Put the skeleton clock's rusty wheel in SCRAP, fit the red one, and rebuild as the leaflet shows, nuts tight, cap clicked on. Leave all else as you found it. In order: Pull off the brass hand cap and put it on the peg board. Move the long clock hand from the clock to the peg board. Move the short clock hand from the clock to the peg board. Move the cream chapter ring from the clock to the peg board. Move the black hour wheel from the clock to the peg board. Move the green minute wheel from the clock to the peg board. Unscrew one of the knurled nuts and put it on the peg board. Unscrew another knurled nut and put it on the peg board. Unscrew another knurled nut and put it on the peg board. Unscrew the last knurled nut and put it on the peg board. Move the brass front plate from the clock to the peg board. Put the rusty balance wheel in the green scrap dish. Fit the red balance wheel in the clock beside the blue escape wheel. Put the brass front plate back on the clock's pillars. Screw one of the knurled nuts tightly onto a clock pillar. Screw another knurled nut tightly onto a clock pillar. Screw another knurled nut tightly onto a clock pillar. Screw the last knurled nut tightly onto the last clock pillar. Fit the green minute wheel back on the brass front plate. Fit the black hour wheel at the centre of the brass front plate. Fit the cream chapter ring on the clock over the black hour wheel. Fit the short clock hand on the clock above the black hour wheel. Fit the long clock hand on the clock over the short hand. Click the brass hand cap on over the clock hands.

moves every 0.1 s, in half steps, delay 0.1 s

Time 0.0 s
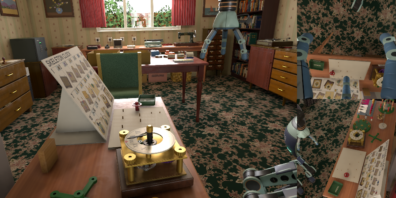C519 R570528452500600501468501405142t500418647i571541647m429541647e656450451

hold
B502502500
B507507500
B514514500
B521521500
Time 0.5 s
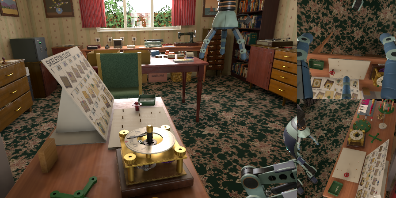C519 R568527451500600501468500405142t500418647i571541647m429541647e655450450

B527527500
B531531500
B533532499
B534533499
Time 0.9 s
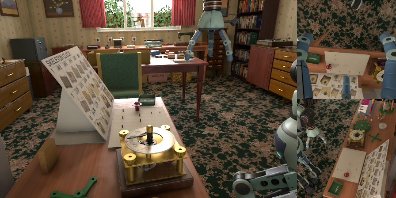C519 R552528444500600501468501405142t500418647i571541647m429541647e641450443

B533533500
B529530500
B525525500
B521520500
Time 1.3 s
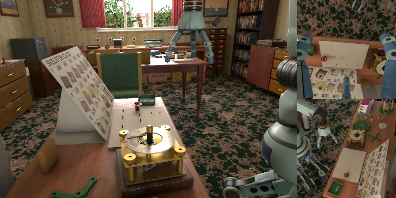C519 R534528435500600501468501405142t500418647i571541647m429541647e623450435

B514514500
B507507500
hold
hold
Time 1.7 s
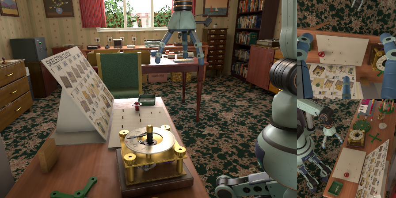C519 R528528432500600501468501405142t500418647i571541647m429541647e614450431

hold
hold
hold
hold
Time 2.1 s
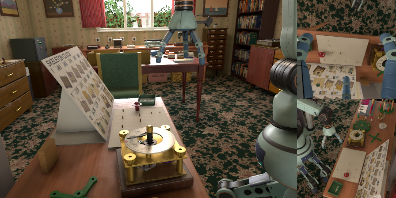C519 R528528432500600501468501405142t500418647i571541647m429541647e615450431

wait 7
R498500496t500501500i499500500m501500500
R491500480500496500500t500512500i490494500m510494500
R485502458500492500500
R478502446500488500500t500510499i491495499m509495499
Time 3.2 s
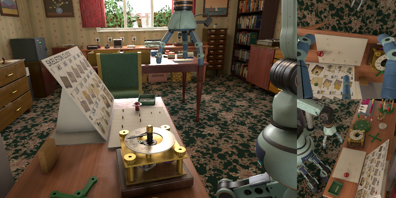C519 R527528429500600501470501405133t500426647i564537647m436537647e614450431

R475502441500486500500t500507499i491495499m509495499
R475502436498486501500t500506500i490495500m510495500
R474502434498488501500t500505500i490494500m510494500
R475502436498488501500t500506500i489494500m511494500
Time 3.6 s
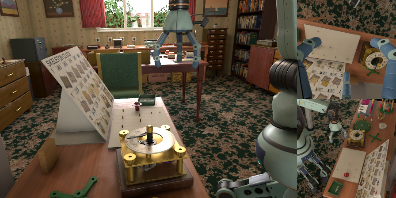C519 R522528416500600501479501402108t500435647i553531647m447531647e608451431

R474504437500486500500t500507500i490494500m510494500
R475502436500486500500t500508500i490494499m510494499
R475502436497488499500t500509500i490494495m510494495
R476502438497488499500t500509500i490494491m510494491
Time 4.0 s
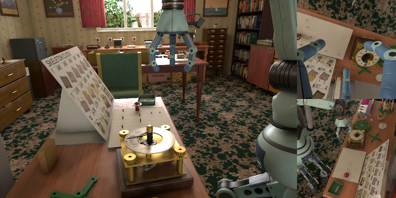C519 R516529402500600501489501401083t500444646i540523646m460523646e599452429

R475502436498486501500t500509500i488493488m512493488
R475502436498486501500t500511495i489494491m511494491
R475504436498488501500t500512492i490494495m510494495
R474504437500488500500t500512489i492495498m509495498
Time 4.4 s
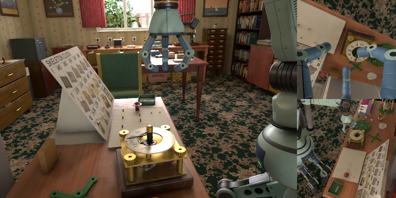C519 R511529387500600500499500400052t500458644i526515634m474515634e591455424

R474502437500486500500t500513490m505497499
R474502437498486501500t500509494i495497500m505497500
R476502438498488501500t500507498i496498500
R479502443498490501500t500505500m503498500
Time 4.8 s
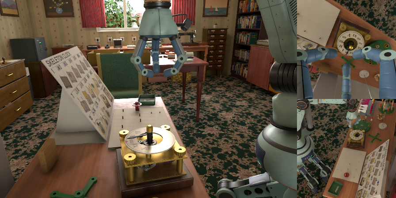C519 R505530374500600500509500400031t500472633i519511633m481511633e582459417

R481502451498490501500t500505500
R488500473t500506500
R498500492t500503499i498499499m502499499
Rt500505497i494496496m506496496
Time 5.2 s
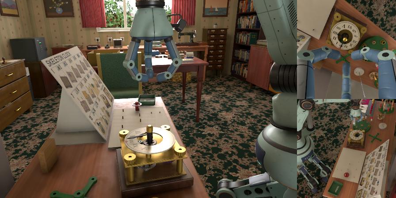C519 R502530365500600500514500401023t500479633i517510633m484509633e577463411

Rt500501499i498499499m502499499
Rt500501501i502501501m498501501
hold
hold
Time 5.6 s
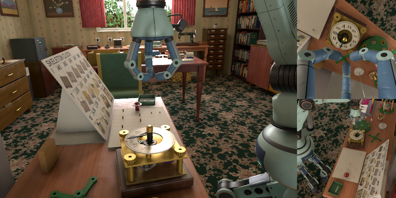C519 R502530365500600500514500401019t500481632i515509632m485508632e577463411

hold
R497520499500528500500t500498500i502501500m498501500
R496540500502558499500
R494556501502580499500
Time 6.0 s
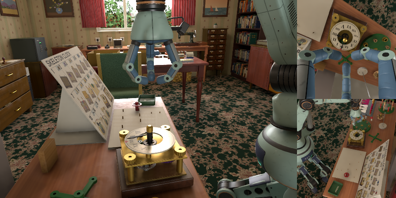C519 R502533365500600500500500400023t500480633i517510632m483510632e577463411

R494564501500592500500
R494568501500598500500
R494566501500596500500
R494556501500582500500
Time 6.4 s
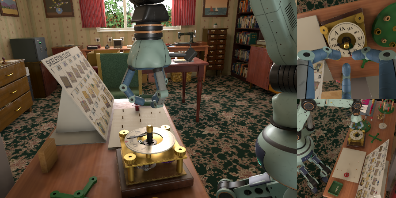C519 R501547366500600501437501422025t500479633i518510632m482510632e574465410

R496544500500566500500
R500524500500538500500
R500508500498512501500
hold
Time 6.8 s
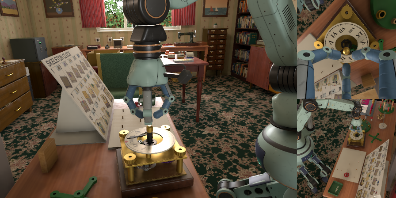C519 R500555366500600500412500453025t500479633i518510632m482510632e571467409

R500498500500500500500
hold
hold
R500520500
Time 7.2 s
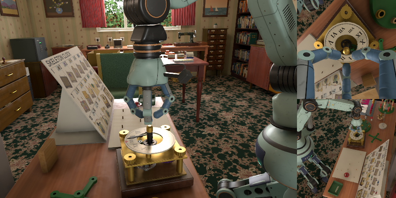C519 R500554366500600500412500453025t500479633i518510632m482510632e572466409

R500536500
R500538500
R500528500
R502518499
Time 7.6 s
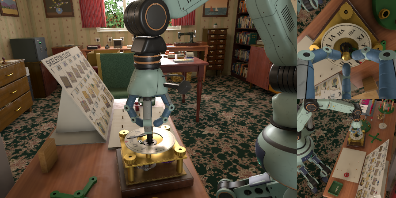C519 R500561366500600500412500453025t500479633i518510632m482510632e570468409

hold
R500500500
hold
Rt500506500i496498500m504498500
hold
Rt500505500m504498500
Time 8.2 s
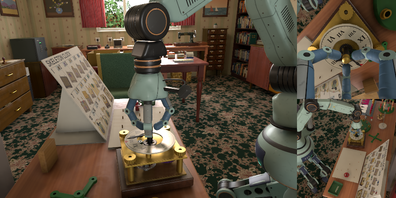C519 R500562365500600500412500453023t500481633i517510632m483510632e570468408

Rt500504500i496498500m504498500
Rt500499500i496498501m504498501
Ri496498500m504498500
Rt500504497i496498497m504498497
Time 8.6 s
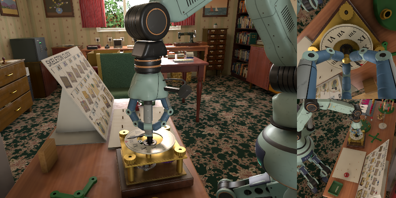C519 R500562366500600500412500453013t500485633i513508633m488507633e570468408

Rt500512493i487492489m513492489
Rt500518487i480488480m520488480
Rt500519486i478487478m522487478
Ri478487479
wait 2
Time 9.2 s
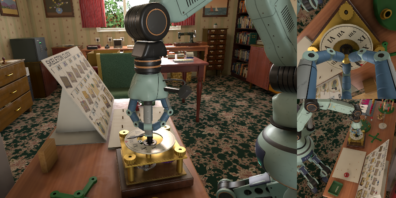C519 R500562366500600500412500453010t500487632i511507632m489507632e570468408

R500496500
R500492500
R500488500
R500484500
R500484500
R500492500
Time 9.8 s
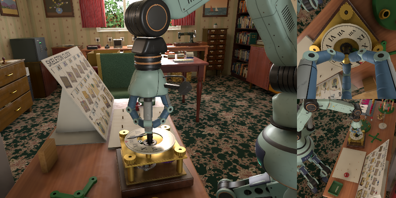C519 R500560366500600500412500453010t500487632i511507632m489507632e570468409

R500496500
hold
hold
hold
R493490517
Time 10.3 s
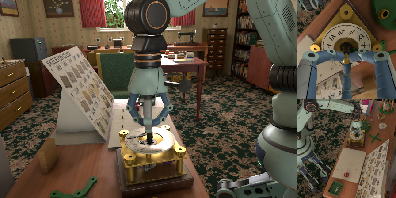C519 R500559366500600500412500453010t500487632i511507632m489507632e571467409

R485482540500502500500
R472484567500504500500
R462492586500504500500
R458498597500504500500
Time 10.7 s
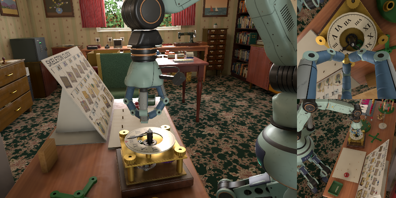C519 R497557374500600500411500454010t500487632i511507632m489507632e571467412

R459502598500504500500
R460516596501504502500
R463534588503504501500i478488479m523487478
R474558561502504499500
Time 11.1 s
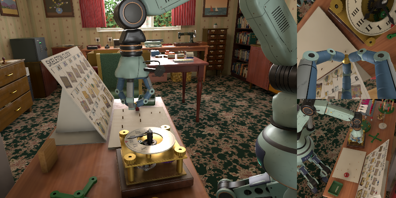C519 R488558395500600499410500457010t500487632i511507632m489507632e568468419

R483578536500504500500
R493590517501504502500
R498592505501504502500
R500580500
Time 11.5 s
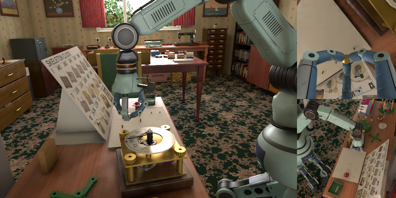C519 R484573405500600500408500460010t500487632i511507632m489507632e561473421

R499560498501502502500
R500542500
R500524500
R500512500
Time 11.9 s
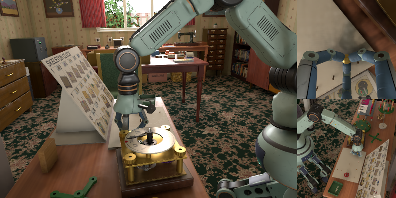C519 R484588405500600500408500461010t500487632i511507632m489507632e556478420

hold
hold
Rt500514490i482491485m518490484
Rt500505497i493496496m507496496
Rt500499500i501500500m499500500
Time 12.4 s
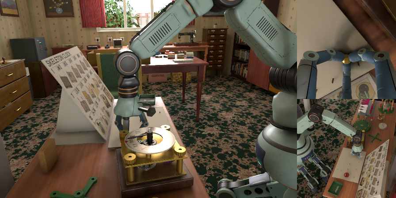C519 R484589405500600500408500461010t500487632i511507632m489507632e556478420

Rt500497500i503501500m497502500
R500500500t500495500i504502500m496502500
Rt500494500i505503500m494503500
Ri504502500m496502500
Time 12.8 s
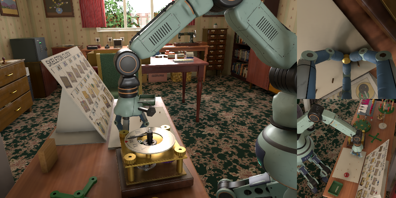C519 R484589405500600500408500461016t500484632i513508632m487509632e556478420

Rt500498500
Rm499500500
hold
R500496500
R500480500
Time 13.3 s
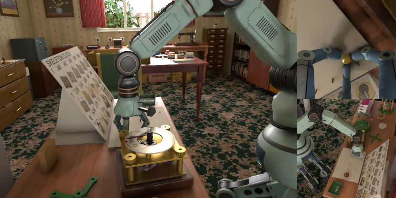C519 R484589405500600500408500461025t500479632i517510632m483510632e556478420

R500460500
R502442499
R502428499500498500500
R502418499499496498500
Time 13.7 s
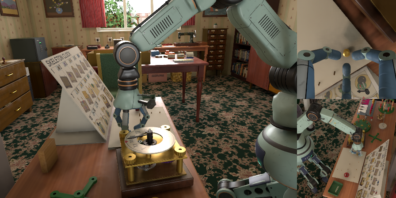C519 R484581404499600500408500461025t500479632i517510632m482510632e559475421

R503412496
R507414483500498500500
R515422465500496500500
R525444440
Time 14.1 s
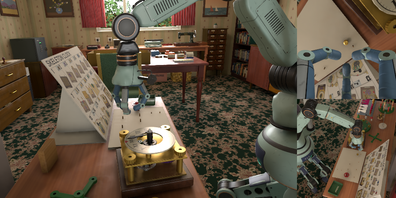C519 R485563403500600500409500459025t500479632i517510632m482510632e565470421

R534468419502496499500
R539486407
R542496403499496498500
R539502407
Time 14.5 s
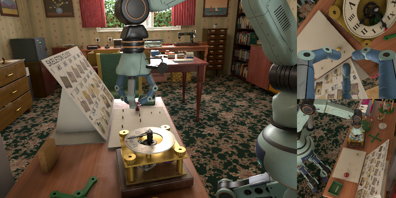C519 R491554387500600501410500457025t500479632i517510632m482510632e570466416

R537506411498496501500
R528514433
R520518456499498498500
R509512479
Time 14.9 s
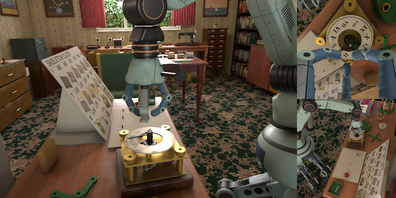C519 R499555368499600500411499455025t500479632i517510632m482510632e572466410

R502504495
hold
hold
R500518500
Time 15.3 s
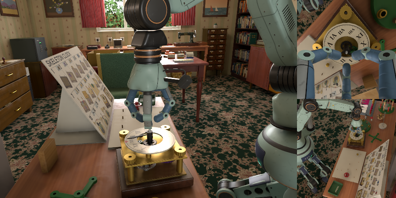C519 R500557366500600500411500454025t500479632i517510632m482510632e571467409

R500536500
R498538501
R500530500
R500516500
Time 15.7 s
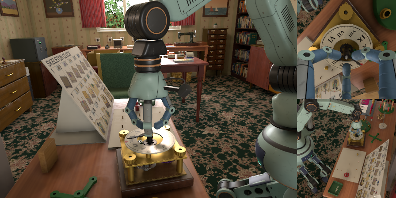C519 R500563366500600500411500454025t500479632i517510632m482510632e570468408

hold
hold
hold
Rt500505500i496497500m504498500
hold
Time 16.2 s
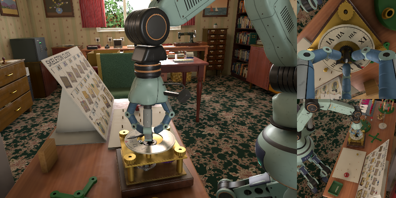C519 R500565366500600500411500454024t500480632i517510632m482510632e569469408

Rt500505500m504497500
Rt500504500i496498500m504497500
Rt500504500i496498500m504497500
Rt500504500i496498500m504498500
